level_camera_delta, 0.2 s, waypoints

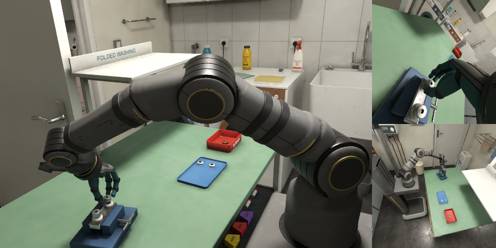R -224 426 624, 0 100 0, 39 0 92, 24, tips 12 20 104, 20 56 105, 5 57 105. Base. Camera 512, -2 36 93, 100 6 0

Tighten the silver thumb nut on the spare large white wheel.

R500500500500432500504t500499500i500504500m500503500 B500500500
